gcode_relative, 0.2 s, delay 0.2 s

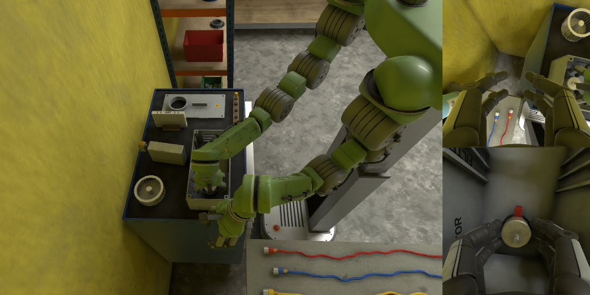R 502 204 40, 2 -13 -99, -98 -18 0, 47, tips 18 -31 146, 18 32 146, -18 31 146, -18 -31 146. L 462 411 184, 39 8 -92, 21 -98 0, 28, tips 18 22 147, 18 -22 147, -18 -22 147, -18 22 147. Base. Camera 412 613 926, 5 -55 -83, -100 -5 -3

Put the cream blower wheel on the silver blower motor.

T1 G91 G1 X-0.9 Y0.2 Z16.6 A0.0 B0.0 C0.0 S47.1
T2 G91 G1 X0.0 Y0.0 Z0.0 A0.0 B0.0 C0.0 S28.1
